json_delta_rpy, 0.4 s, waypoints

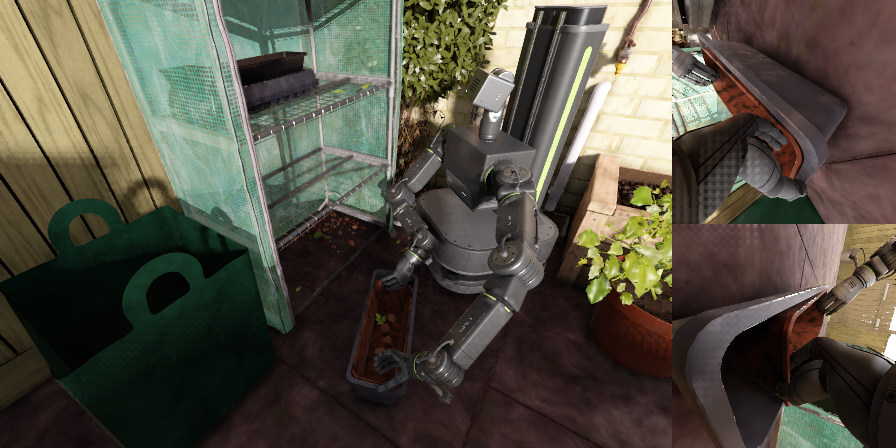R 438 193 127, 67 -31 -68, 32 94 -12, 0, tips 13 34 104, 17 47 105, 4 44 105, -10 39 102, -23 43 92. L 552 521 125, 81 2 -59, 22 91 34, 53, tips 13 -6 105, 17 -72 105, 3 -72 106, -10 -72 102, -24 -73 91. Camera 714 973 962, -11 -81 -57, -99 16 -4

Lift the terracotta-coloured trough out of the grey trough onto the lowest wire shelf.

{"right": {"position": {"x": -1.2, "y": -3.1, "z": 0.3}, "rotation": {"roll": -0.1, "pitch": 0.2, "yaw": -0.1}, "thumb": {"thumb_x": -4.6, "thumb_y": 16.1, "thumb_z": -7.0}, "index": {"index_x": -0.8, "index_y": -7.9, "index_z": -2.8}, "middle": {"middle_x": -0.1, "middle_y": -6.7, "middle_z": -3.7}, "ring": {"ring_x": 0.6, "ring_y": -1.1, "ring_z": -0.2}, "little": {"little_x": 0.1, "little_y": 0.0, "little_z": 0.0}}, "left": {"position": {"x": 0.2, "y": -1.3, "z": -3.8}, "rotation": {"roll": -0.1, "pitch": 0.0, "yaw": -0.1}, "grip": 0.64, "thumb": {"thumb_x": 0.0, "thumb_y": -0.2, "thumb_z": -1.0}, "index": {"index_x": 0.4, "index_y": -0.1, "index_z": 0.1}, "middle": {"middle_x": 0.0, "middle_y": -0.2, "middle_z": 0.0}, "ring": {"ring_x": 0.0, "ring_y": -0.2, "ring_z": 0.0}, "little": {"little_x": 0.0, "little_y": -0.1, "little_z": 0.0}}}
